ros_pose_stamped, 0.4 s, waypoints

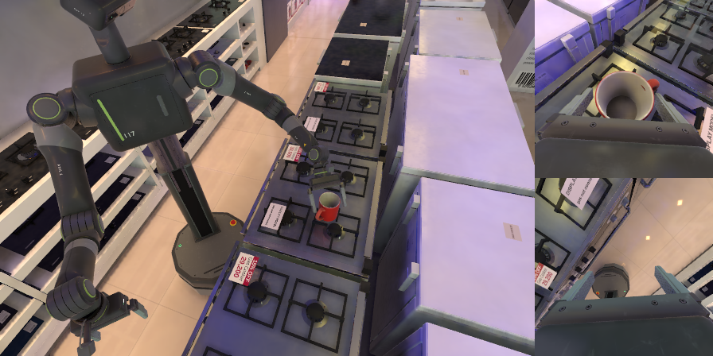R 641 -234 198, 0 0 -100, 0 -100 0, 110. L 504 505 62, 75 -19 -63, -24 -97 0, 110. Camera 998 91 953, -63 22 -75, 42 90 -8
right_pose: {position: {x: 0.6409, y: -0.2339, z: 0.1980}, orientation: {x: 1.000, y: 0.000, z: -0.001, w: 0.001}}
right_gripper: {position: 0.1100}
left_pose: {position: {x: 0.5036, y: 0.5052, z: 0.0615}, orientation: {x: 0.896, y: -0.109, z: 0.427, w: 0.055}}
left_gripper: {position: 0.1100}

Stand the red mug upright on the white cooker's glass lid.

right_pose: {position: {x: 0.6409, y: -0.2335, z: 0.1982}, orientation: {x: 1.000, y: 0.000, z: -0.001, w: 0.001}}
left_pose: {position: {x: 0.4459, y: 0.5208, z: 0.1173}, orientation: {x: 0.896, y: -0.109, z: 0.427, w: 0.055}}
